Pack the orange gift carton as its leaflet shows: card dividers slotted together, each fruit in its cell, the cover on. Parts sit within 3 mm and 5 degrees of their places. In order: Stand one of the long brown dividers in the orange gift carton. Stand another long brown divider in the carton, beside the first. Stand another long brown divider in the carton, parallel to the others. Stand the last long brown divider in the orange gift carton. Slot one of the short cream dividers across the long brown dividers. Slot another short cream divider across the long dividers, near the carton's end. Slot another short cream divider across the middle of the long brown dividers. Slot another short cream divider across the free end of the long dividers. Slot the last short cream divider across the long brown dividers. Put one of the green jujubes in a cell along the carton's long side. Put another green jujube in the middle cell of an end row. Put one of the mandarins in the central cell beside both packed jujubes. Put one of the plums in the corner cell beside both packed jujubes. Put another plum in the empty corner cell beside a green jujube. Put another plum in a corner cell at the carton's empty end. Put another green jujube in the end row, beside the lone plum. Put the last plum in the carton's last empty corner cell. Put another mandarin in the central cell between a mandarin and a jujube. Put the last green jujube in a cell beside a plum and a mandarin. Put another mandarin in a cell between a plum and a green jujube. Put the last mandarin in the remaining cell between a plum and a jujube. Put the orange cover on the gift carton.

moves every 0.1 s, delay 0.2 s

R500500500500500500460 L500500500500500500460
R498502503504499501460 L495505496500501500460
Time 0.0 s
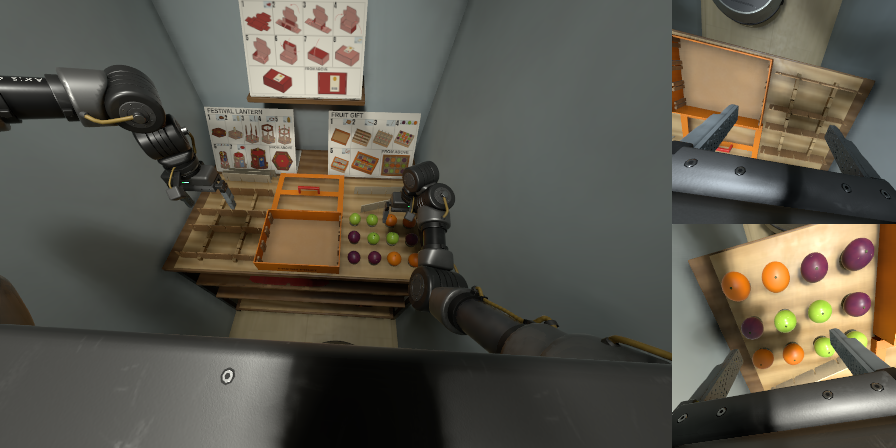C556 R558663361500600500400500505110e557624287 L414622346500600500400500505110e374528308

R494504509509498503460 L486513491500503500460
R491506514515496504460 L475523484500510500460
R488505517518495505460 L467530480500518500460
R486503518521495506500 L463534477500525500460e473526476
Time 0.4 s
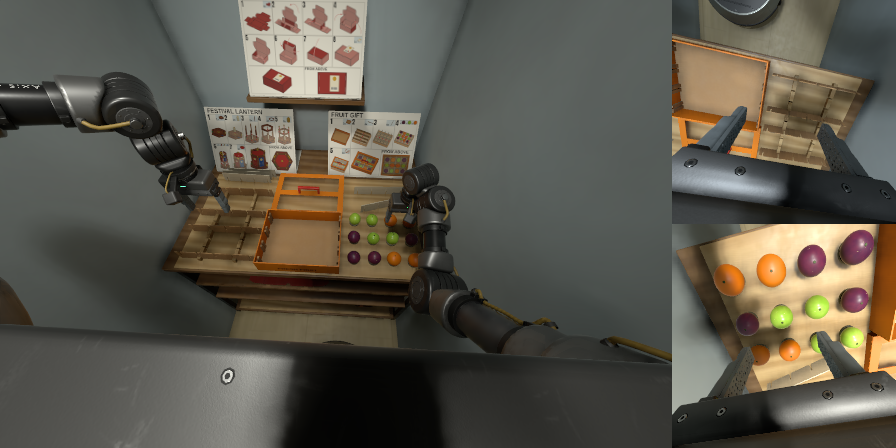C556 R556664364497599510400496502066e557626285 L409626343500600500401500511076e369531305

R484500519523494507500 L463535477500528500460e472528473
R483496518525493507500 L464534478500529500466e473530471
R482492517527493507500 L465534478500529500500e477527472
R480485515529492507500 L464534477500530500500e479526471
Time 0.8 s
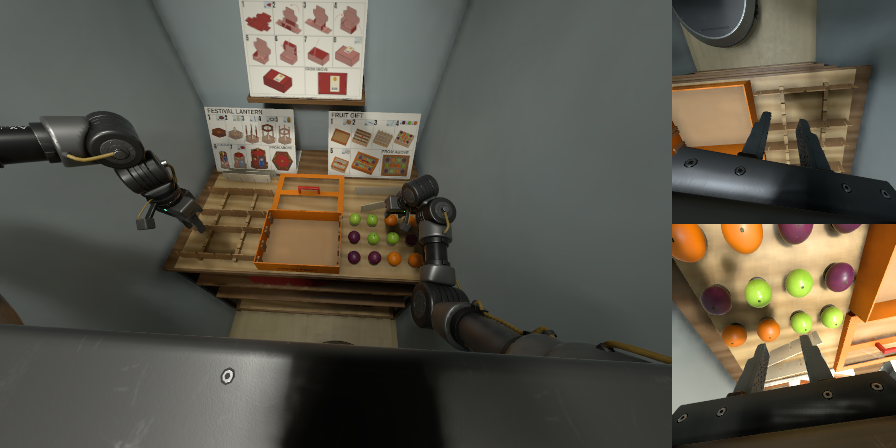C556 R550664372486590542401488491040e559631277 L393642334500600500413500549013e360541295

R477479512530491507500e515515470 L464533478501530500500
R476472508531491507500 L464534477501530500500
R474465503533491507500e509506479 L464533478501530501500e487517475
R474460496534491508500e504512463 L464534477500530501500e488519475
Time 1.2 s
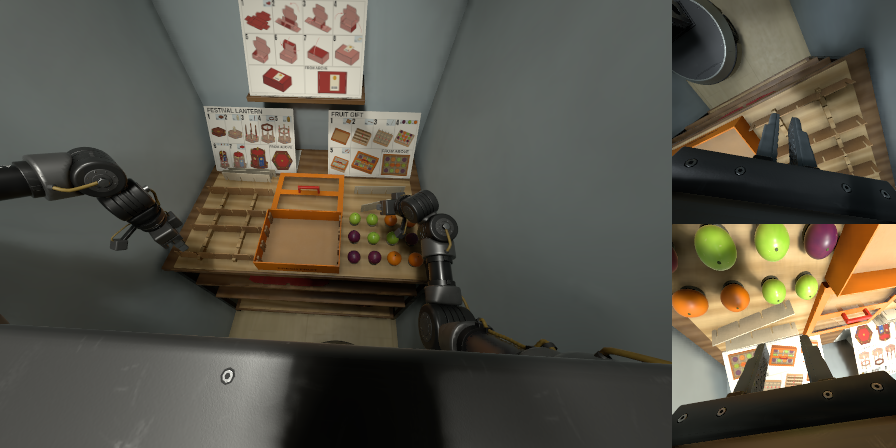C556 R542657376474570567404486477040e564636266 L381653326500600500435500576013e353549284

R473454489535491508500e500511462 L464533478500529500500
R474449481535491508500e497510461 L463534478500528500500
R475444474535491509500e495508463 L463535477500527500500e494514482
R477441466536491509500e495506462 L466532479500520500500
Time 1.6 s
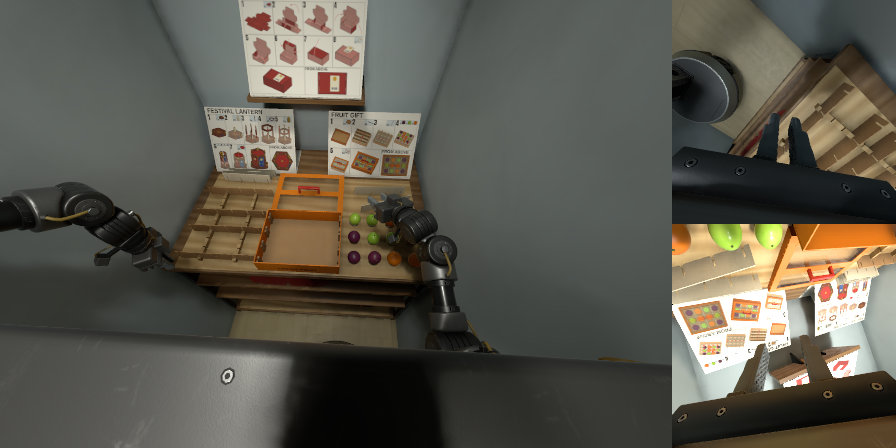C556 R532641373459532586409491460040e564640253 L367666318500600500468500595013e349555276

R478439458536491510500e496505463 L473525483501512500500
R482438451535492510500 L483515490
R486439445534493511500 L492507494
R491440439534494512500
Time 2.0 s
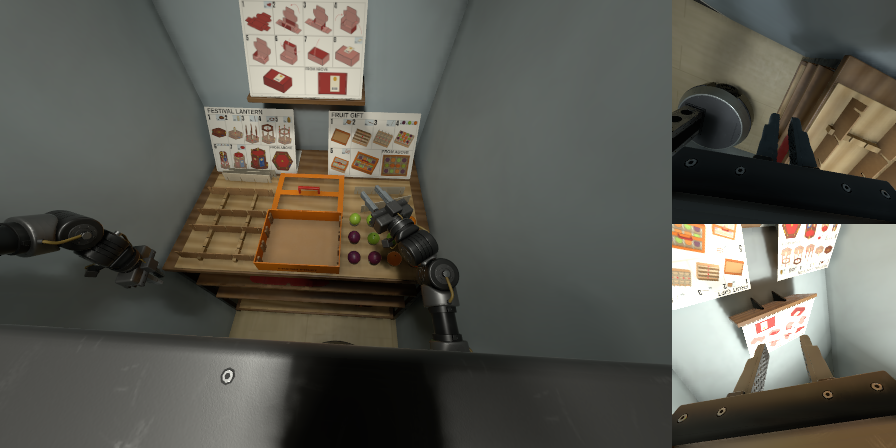C556 R523615355448481583415503447040e563643238 L356677311500600500488500599013e348560272

R495442435533494513500
R499446433531495513500
R503449432529496514500
R507454432528496514500e495496471
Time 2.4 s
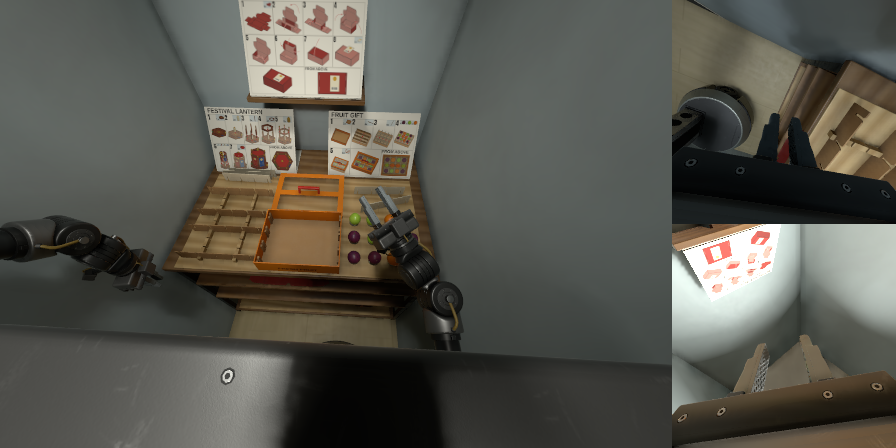C556 R521593330449442563418513445040e562642225 L356677311500600500487500599013e347560272

R510459433526497514500
R513464436524498514500
R515469440522498513500
R516474446520499512500
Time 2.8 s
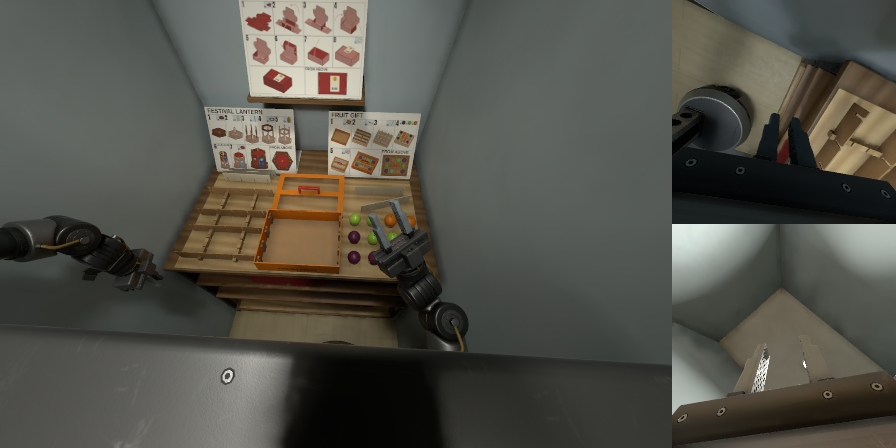C556 R524580308458419541417515446040e560641213 L356677311500600500487500599013e348560272

R516479451518499511500
R512486464513499509500
R506493482
hold
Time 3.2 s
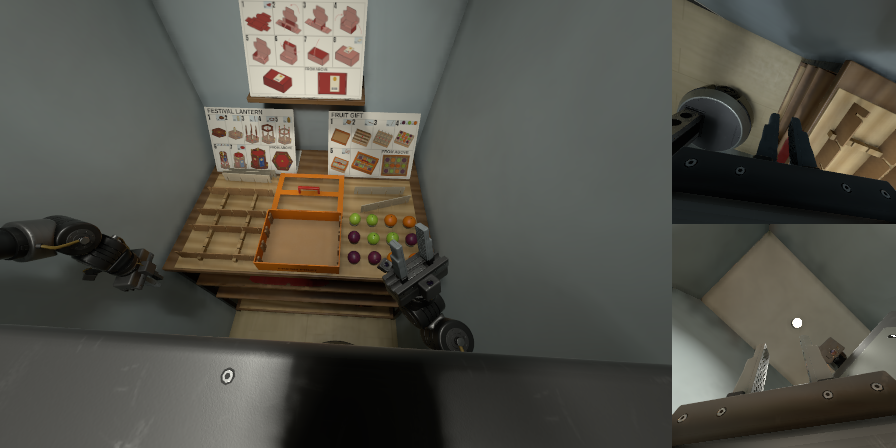C556 R529571290470407521416515449040e561639206 L356677311500600500487500599013e348560272

hold
hold
B501500499
B510500492
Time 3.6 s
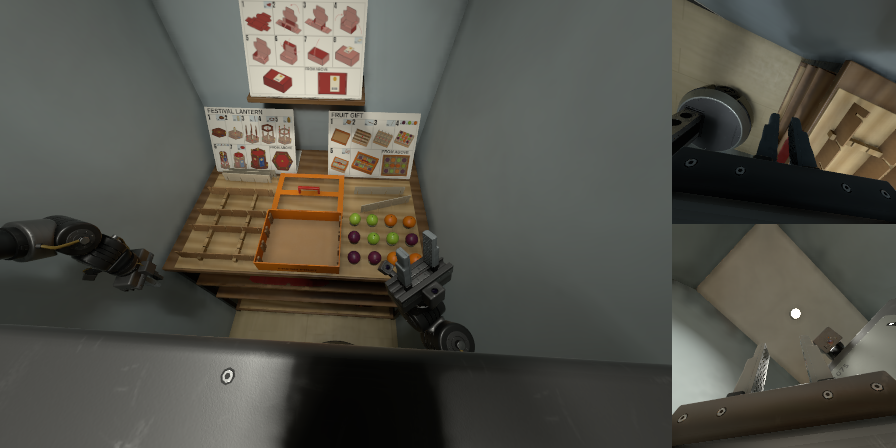C556 R530571288471406519416515449040e561639206 L356677311500600500487500599013e348560272

B525500481
R501501504 B541499469
L502502508 B552498461
B557498458
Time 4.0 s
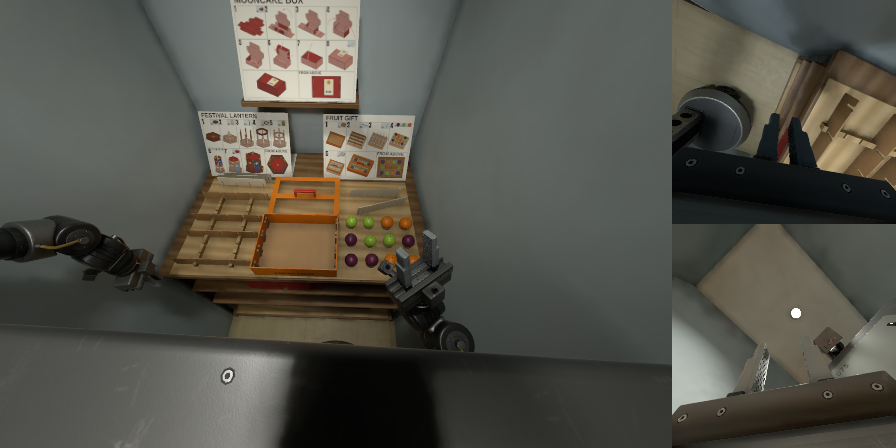C555 R530570289471406519416516449040e561639209 L356677312500600501487499599013e348560274

L502500504499501500500 B554498461
R502499496 B545499467
B531499476
L499498493 B515500489
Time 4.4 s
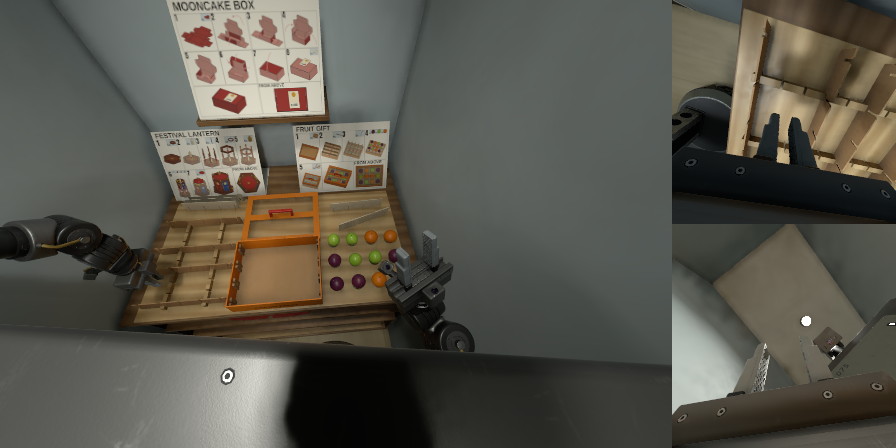C556 R530571288471406520416515448040e561639203 L356677310500600499488501599013e348560270

L498499494
R498499496
L499499498
hold
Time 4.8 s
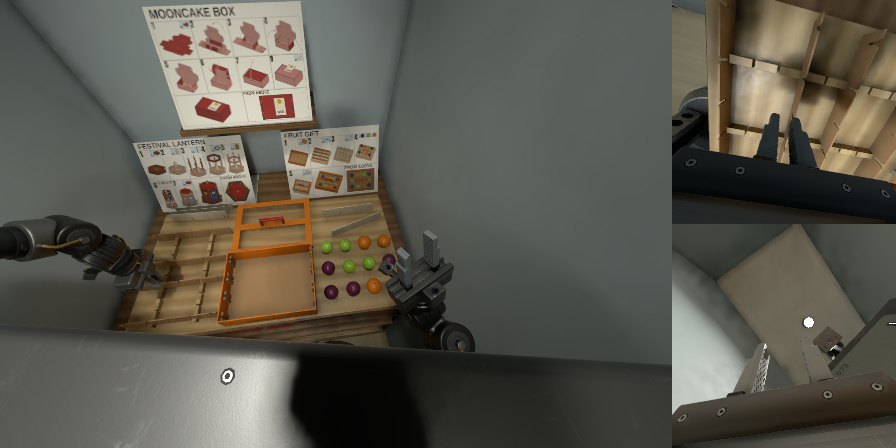C556 R530571288471406519416515449040e561639206 L355677311500600500488500599013e348560272

hold
hold
hold
hold
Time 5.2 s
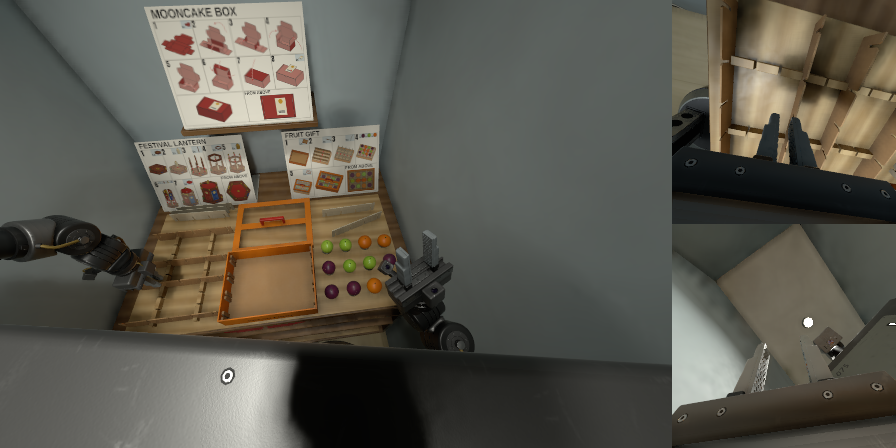C556 R530571288472406519416515449040e560639205 L356677310500600500488500599013e347560271

hold
hold
L499503508
L497507514
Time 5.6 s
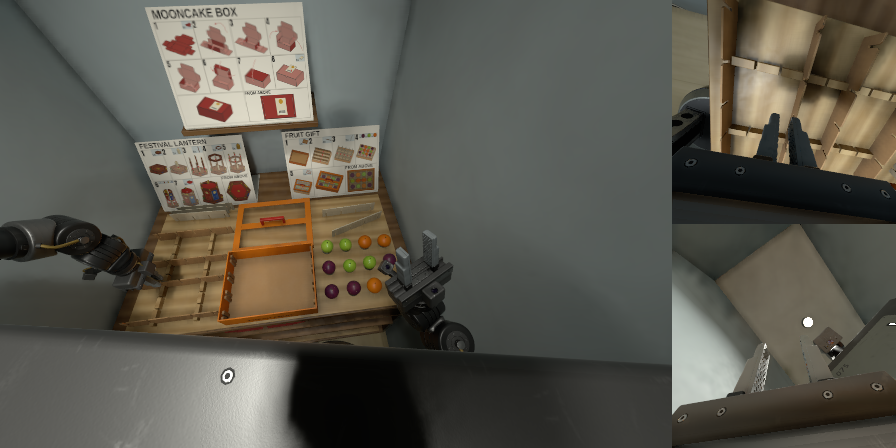C556 R530571288471406519416515449040e561639206 L356677311500600500488500599013e348560272

L497511515
L498513510
L499510504
hold
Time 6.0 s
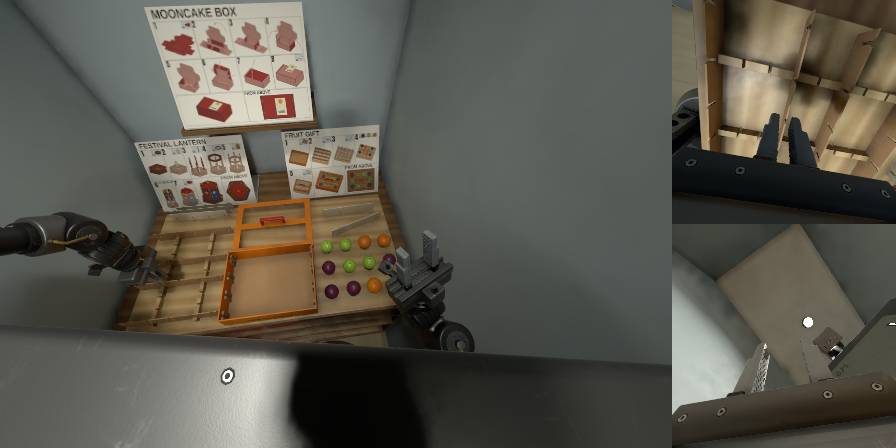C556 R530571288471406519416515449040e561639206 L355681315500600500488500599013e350562277

hold
hold
L500500500
L500501501
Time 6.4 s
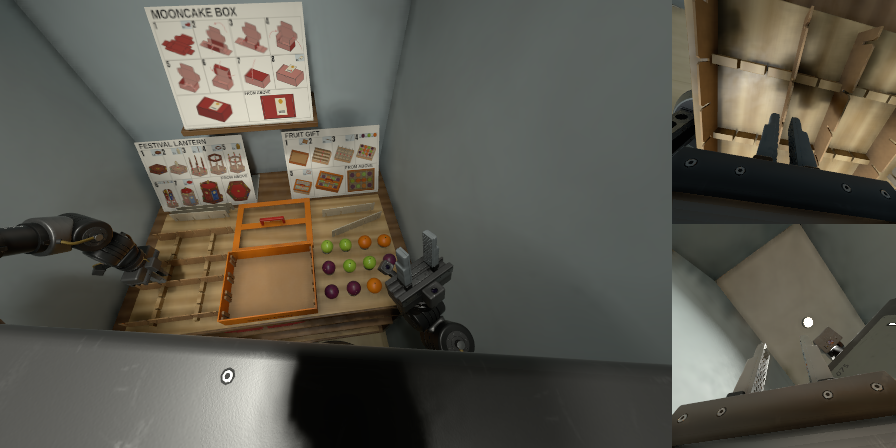C556 R530571288471406519416515449040e561639206 L355682316500600500488500599013e351563278

L502508502
L503516503500499500500
L503522503
L502522502
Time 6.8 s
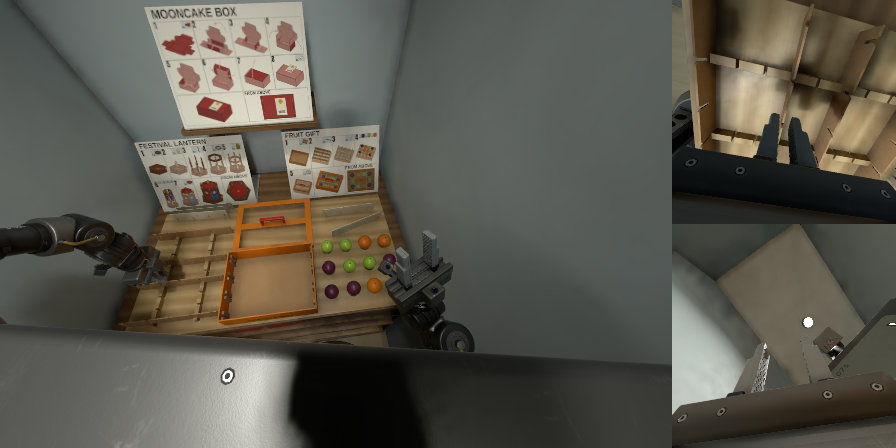C556 R530571288471406519416515449040e561639206 L355685316500600500488500599013e352565279

L501520501
L501517500
L500510500
hold
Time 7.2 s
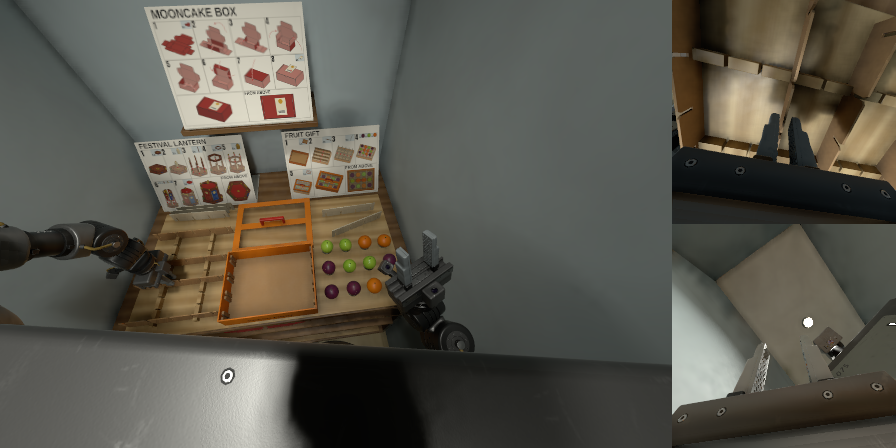C556 R530571288471406519416515449040e561639206 L355693317500600500487500599013e355571282

L500500501
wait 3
L500499500500500500487
hold
hold
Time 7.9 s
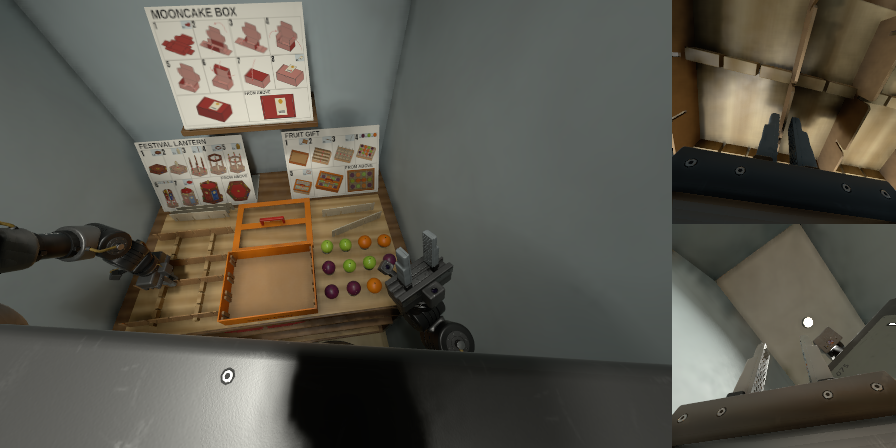C556 R530571288471406519416515449040e561639206 L356694317500600500487500599013e355572283

hold
L500498500
L500486500
L500471500
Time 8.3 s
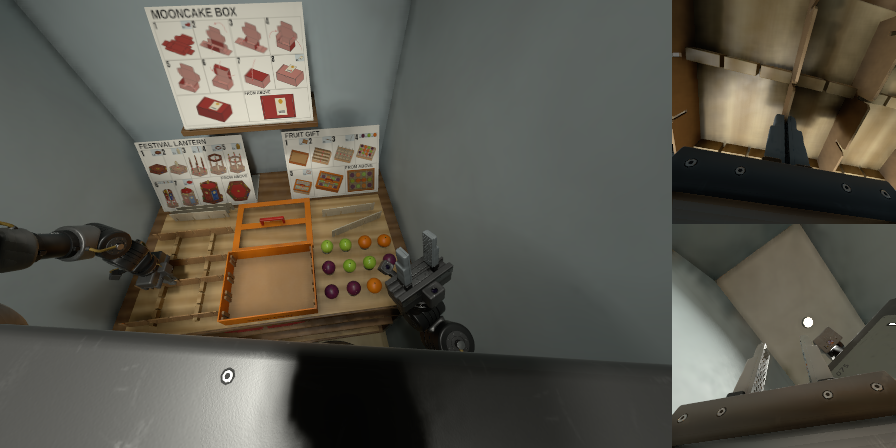C556 R530571288471406519416515449040e561639206 L355693317500600500487500599002e355571283

L501453500
L505444499e484466481
L524452496
L546469494499500499500
